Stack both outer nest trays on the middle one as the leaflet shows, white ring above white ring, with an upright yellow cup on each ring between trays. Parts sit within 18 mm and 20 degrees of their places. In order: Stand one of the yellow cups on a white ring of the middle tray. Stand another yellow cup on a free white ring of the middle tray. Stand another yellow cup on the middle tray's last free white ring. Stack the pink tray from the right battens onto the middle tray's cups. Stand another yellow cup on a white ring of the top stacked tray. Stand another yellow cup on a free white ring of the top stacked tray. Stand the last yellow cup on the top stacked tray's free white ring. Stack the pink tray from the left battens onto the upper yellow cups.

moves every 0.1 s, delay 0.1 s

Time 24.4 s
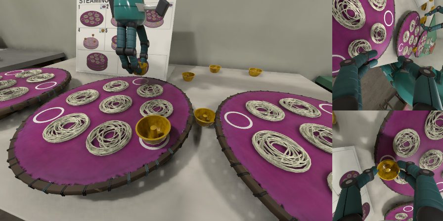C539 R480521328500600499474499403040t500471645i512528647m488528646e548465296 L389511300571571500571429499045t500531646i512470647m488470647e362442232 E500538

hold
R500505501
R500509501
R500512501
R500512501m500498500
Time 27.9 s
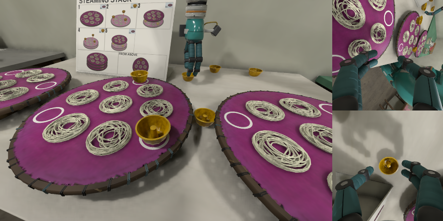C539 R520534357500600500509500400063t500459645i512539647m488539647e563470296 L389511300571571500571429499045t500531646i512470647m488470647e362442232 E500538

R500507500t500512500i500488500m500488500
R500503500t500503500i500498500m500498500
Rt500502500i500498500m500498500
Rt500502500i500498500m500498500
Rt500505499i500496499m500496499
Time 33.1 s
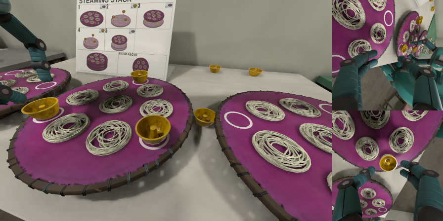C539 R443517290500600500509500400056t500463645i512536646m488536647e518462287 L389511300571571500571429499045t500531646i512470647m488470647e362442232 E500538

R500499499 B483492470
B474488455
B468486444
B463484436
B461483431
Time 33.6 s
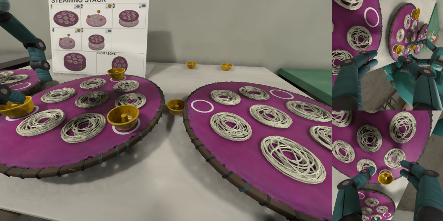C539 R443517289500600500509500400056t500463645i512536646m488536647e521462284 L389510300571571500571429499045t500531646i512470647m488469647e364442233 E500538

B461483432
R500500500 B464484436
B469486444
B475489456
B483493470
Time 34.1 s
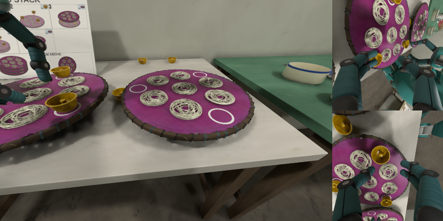C539 R443517289499600500509500400056t500463645i512536646m488536647e518462287 L389510300570571500571430499045t500531646i512470647m488469647e362442232 E500538

B492497485
hold
L499501502
hold
hold
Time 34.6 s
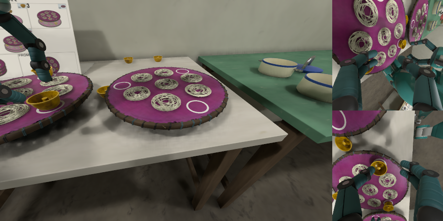C539 R443517290500600500509500400056t500463645i512536646m488536647e518462287 L389511300571571500571429499045t500531646i512470647m488469647e362442232 E500538

hold
hold
hold
R510499503502498500500t500505500i500495500m500495500 L506499503500501500500
R522497507504495500500 L513497507500502500500
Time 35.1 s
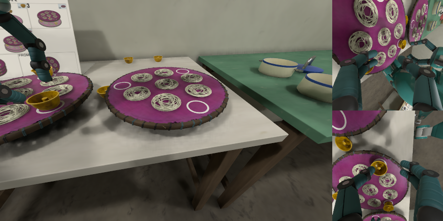C539 R443517290500600500510500400056t500463645i512536646m488536647e518462287 L389510300571571500571429499045t500531646i512470647m488469647e362442232 E500538

R537496513506491501500m500495500 L522496513500504500500
R548495516508488502500t500503500 L530496518500505500500
R555495518510486503500t500501500 L536495521500506500500
R558495519511485503500 L538495523500507500500
R559495518511484503500 L539496524500507500500
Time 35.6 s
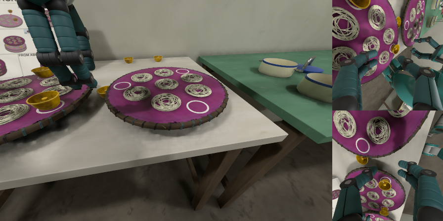C539 R470514299493598518532519407046t500468645i512531646m488531647e549460297 L406508310570571492570429492045t500531646i512470647m488469647e364448242 E500538

R560496517512483504500 L541498525500507500500
R561497516512482506500 L544499527500507500500
R561499514512481507500 L546501529500508500500e521514541
R562501511512480509500 L548503530500508500500e527513545
R563503507512480510500 L549506531500509501500
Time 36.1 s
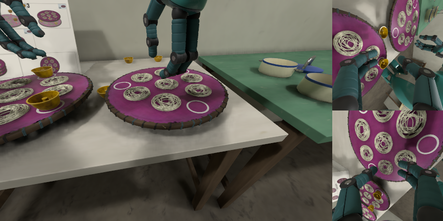C539 R500513307474591532555542427046t500468645i512531646m488531647e585460293 L428508323569571483568429483045t500531646i512470647m488469647e371454259 E500538

R564506502511479511500 L549511532500509501500
R562510498510479511500 L548515532500509500500
R553513494509482510500e554482432 L542519527500507500500
R543515492507484510500 L534522523500506500500
R533516493505488508500 L525524518501505500500
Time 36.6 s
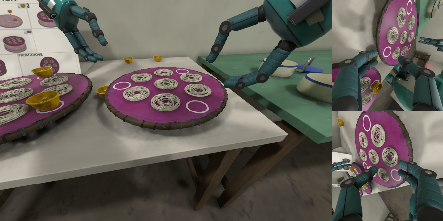C539 R532518306442575532564566462046t500468645i512531646m488531647e630455253 L454517340564571470565429472045t500532646i512469647m488469647e399466286 E500538

R524516497503493505500 L517523512501503501500
R513512498502496503500 L508517506
R505506499 L503509502
hold
hold
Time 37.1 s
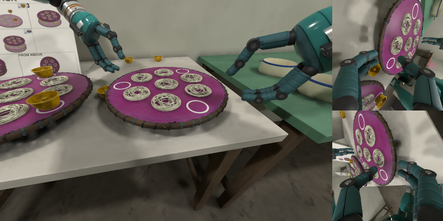C539 R539523304435570530563571469046t500468645i512531646m488531647e633453247 L459524343563571469564430470045t500532646i512469647m488469647e407470290 E500538

hold
hold
R498508500 L500507500
R496516501500499500500 L502515500
R494521503 L505521499
R493521504 L507521497500500499500
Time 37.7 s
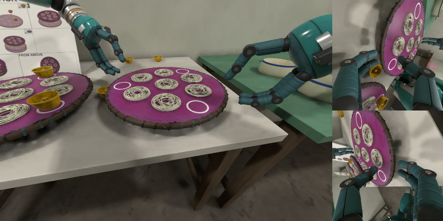C539 R538528305435570530563571469046t500468645i512531646m488531647e632458250 L460529343563571469565430470045t500532646i512469647m488469647e409473290 E500538

R492516503 L508516496
R493511503500500499500t500504500i500496500m500496500 L507510496t500495500i500505500m500505500
R495506503t500512500i500489500m500488500 L505506497t500488500i500512500m500512500
R498503502t500512500i500489500m500488500 L503503499t500488500i500512500m500512500
R499501501t500512500i500489500m500488500 Lt500487500i500513500m500513500
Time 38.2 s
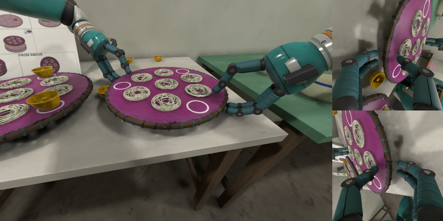C539 R534534307436571530564571470037t500473646i512527646m488526647e630463253 L463535342564571469564429470035t500527646i512474647m488474647e409476289 E500538

Rt500505500i500489500m500494500 Lt500497499i500503499m500503499
Rt500499500i500496501m500494500 L500500500t500494498i500504498m500504498
Rt500502499i500501500m500499499 Lt500494497i500504498m500504498
R501500500t500508497i500498498m500496498 L500499500t500492497i500507498m500507498
R500494500t500514495i500494497m500494497 L500494500i500507498
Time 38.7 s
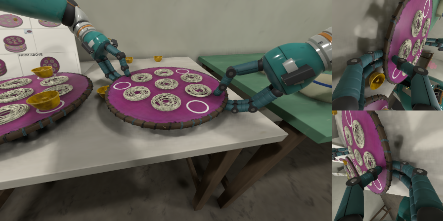C539 R534534307436570530564571469020t500480646i512517647m488516647e630463253 L464535342564571469564429470017t500517645i512482646m488483646e409476289 E500538

R500486500t500516495i500491497m500491497 L499486500t500492498i500508498m500508498
R500474501t500512496i500490496m500489496 L498474500
R498465501499499500500i500489496e501478498 L496465498500499500500t500491497i500509497m500508497e486478497
R489463503499496500500m500488496e496481506 L484463492500496500500
R478468505500492500500t500509497 L469468485500492501500t500490496i500510496m500510496
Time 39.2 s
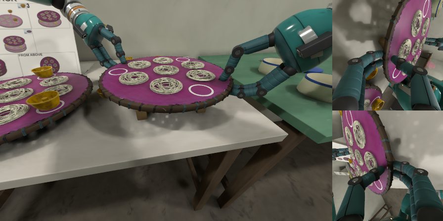C539 R532520307435570528564571471015t500485644i512517646m488516647e630455253 L461521340565571471564429471015t500515645i512483647m488484647e401467287 E500538

R467481505500491500500 L457482481499491500500
R461492505500491499500 L452492480500491500500
R458499505499491499500 L451499479500491500500
R457500504499491499500 L450500479500491500500
R456500504500491499500e469510534 L450500478499491500500
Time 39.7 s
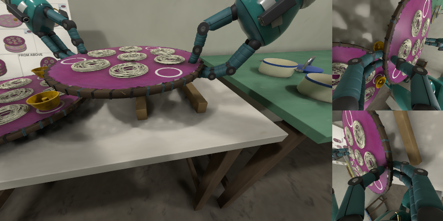C539 R511515309431571516568571482015t500485645i512517646m488516647e619462270 L435516329569571483569429483014t500515644i512483647m488484647e378462268 E500538

R456499505500491500500e467508532 L450500478500491500500
R455499505500491500500e464509530 L451500478500491500500
R455501504500491499500e462509528 L452500478499491501500
R454500504500491499500e459508526 L451499478500491501500
R454500504500491499500e457508524 L452501478500491501500
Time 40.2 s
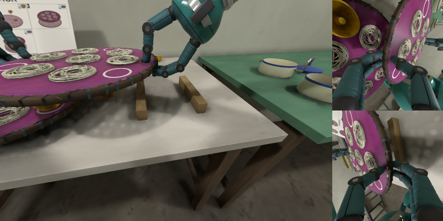C539 R486515311429571503570571495015t500485645i512517646m488516647e599467286 L408516317571571495570429496014t500515644i512483647m488484647e366454249 E500538

R453499505500491499500e455507521 L451500478500491501500
R452500506500491499500e452507518 L451500477500490500500
R450499505501490500500e449506515 L451500477500490501500
R450501504500490500500e447506512 L452501477499490501500
R453502505500491499500 L455502478499491501500
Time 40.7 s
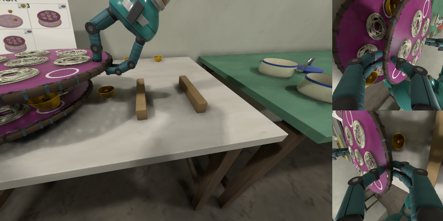C539 R460515314430570489570571508015t500485645i512517646m488516647e572471295 L382516305570571508570429509014t500515644i512483647m488484646e362447235 E500538

R458505505501492499500 L460505481500492501500
R473510503501495499500 L474510487500495501500
R488514502 L488514493500497501500
R498510502 L497510498
Rm500488495
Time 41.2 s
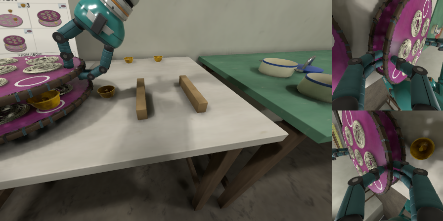C539 R446519315431571484569571514015t500485645i512517646m488516647e556475296 L370521299569571514569429515014t500515644i512483647m488484647e361446232 E500538

R501500500 Lt500491497i500511496m500511496
hold
R501501500 L499501500
R500504500 L499504500
R500508500 L499508500
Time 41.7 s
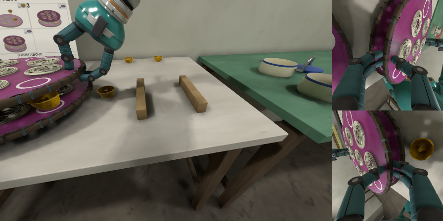C539 R446520315431570484569571514015t500485645i512517646m488516647e556475296 L370521300569571514569429515014t500515644i512484647m488484646e361446232 E500538

R500509500 L499509500
R500507500500499500500t500507498i500492497m500491496 L499508500500500500500t500493498i500508497m500508497
R501505500t500502499i500497499m500497499 L500505499t500498499i500503499m500503499
R501503500t500499500i500501500m500501500 L500503499t500501500i500499500m500499500
Rt500498500i500502500m500502500 Lt500502500i500498500m500498500
